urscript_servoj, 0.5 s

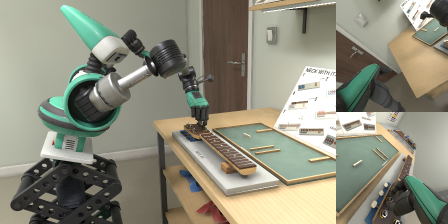R joints 140 23 -119 101 100 -104 151, 518 -135 67, 0 -1 -100, 10 -100 1, 7, tips 14 30 124, 16 58 126, 7 45 63, -10 43 56, -22 42 51. L joints 111 76 -46 136 92 -103 58, 403 231 224, 0 0 -100, -100 0 0, 96, tips 15 12 123, 21 -106 124, 4 -106 125, -13 -107 122, -28 -104 102. Torso joints 115. Base. Camera 88 -1277 432, 24 94 -25, 97 -26 -5
servoj([2.4496, 0.3957, -2.0740, 1.7640, 1.7416, -1.8210, 2.6428]) # right
rq_move(237) # right
set_thumb([0.014, 0.030, 0.124]) # right
set_index([0.016, 0.058, 0.126]) # right
set_middle([0.007, 0.045, 0.063]) # right
set_ring([-0.010, 0.043, 0.056]) # right
set_little([-0.022, 0.042, 0.051]) # right
servoj([1.9426, 1.3196, -0.8076, 2.3776, 1.6111, -1.8060, 1.0086]) # left
rq_move(0) # left
set_thumb([0.015, 0.012, 0.123]) # left
set_index([0.021, -0.106, 0.124]) # left
set_middle([0.004, -0.106, 0.125]) # left
set_ring([-0.013, -0.107, 0.122]) # left
set_little([-0.028, -0.104, 0.102]) # left
set_torso([0.115])
set_base([0.000, 0.000, 0.0000])

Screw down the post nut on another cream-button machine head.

servoj([2.5673, 0.6888, -2.1003, 2.1427, 1.3491, -1.4465, 1.9156]) # right
rq_move(220) # right
set_thumb([0.015, 0.027, 0.124]) # right
set_index([0.015, 0.066, 0.126]) # right
set_middle([0.007, 0.044, 0.071]) # right
set_ring([-0.010, 0.041, 0.062]) # right
set_little([-0.021, 0.040, 0.057]) # right
servoj([1.9503, 1.3145, -0.8034, 2.3738, 1.6156, -1.8135, 1.0096]) # left
set_torso([0.114])
